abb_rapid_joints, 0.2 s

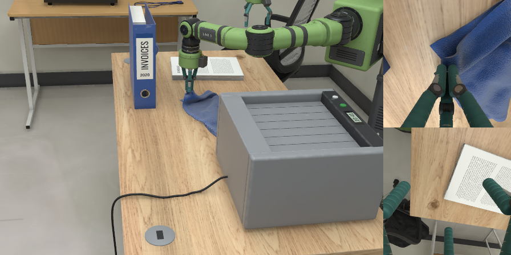R joints 118 1 -105 73 -59 85 -113, 474 54 225, 0 0 -100, 0 100 0, 102. L joints 87 65 -92 75 90 -86 167, 499 456 67, 0 0 -100, -38 -92 0, 5. Torso joints 599. Camera -484 1851 839, 50 -72 -48, -81 -58 4
T_ROB_R: MoveAbsJ [117.9,1.3,-105.5,73.0,-59.0,85.5,-113.4], vmax, fine, tool0;
T_ROB_R: g_MoveTo 101.9;
T_ROB_L: MoveAbsJ [87.4,65.4,-92.1,75.4,90.2,-85.6,167.4], vmax, fine, tool0;
T_ROB_L: g_MoveTo 4.5;
Set_torso [598.5];

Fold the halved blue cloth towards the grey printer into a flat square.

T_ROB_R: MoveAbsJ [118.0,1.2,-105.5,72.9,-58.9,85.6,-113.5], vmax, fine, tool0;
T_ROB_R: g_MoveTo 102.0;
T_ROB_L: MoveAbsJ [83.6,64.5,-93.2,72.4,90.2,-80.8,166.0], vmax, fine, tool0;
T_ROB_L: g_MoveTo 0.0;
